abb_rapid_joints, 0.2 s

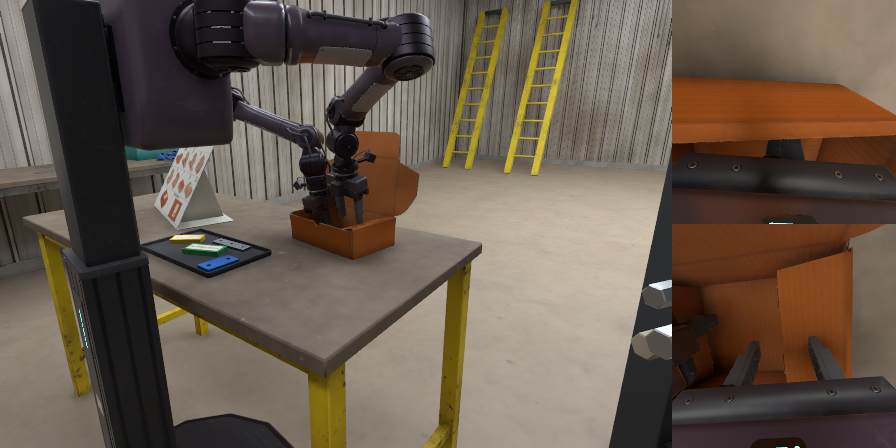R joints 88 28 -112 101 -58 -16 -20, 476 -69 891, 22 10 -97, 1 -100 -10, 56. L joints 70 24 -99 81 -59 -21 53, 511 68 816, 18 -7 -98, 98 2 18, 0. Torso joints 792. Base. Camera -265 -841 1181, 64 72 -28, 74 -67 -2
T_ROB_R: MoveAbsJ [88.3,28.2,-112.1,101.1,-58.2,-16.1,-19.6], vmax, fine, tool0;
T_ROB_R: g_MoveTo 55.8;
T_ROB_L: MoveAbsJ [69.8,24.1,-99.1,80.7,-59.4,-21.4,52.9], vmax, fine, tool0;
T_ROB_L: g_MoveTo 0.0;
Set_torso [792.3];
Set_base [0.0,0.0,0.0];

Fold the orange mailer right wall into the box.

T_ROB_R: MoveAbsJ [87.4,28.3,-112.2,100.0,-57.1,-15.1,-20.8], vmax, fine, tool0;
T_ROB_R: g_MoveTo 55.7;
T_ROB_L: MoveAbsJ [69.0,23.8,-99.8,79.3,-58.3,-20.9,51.6], vmax, fine, tool0;
Set_torso [791.1];
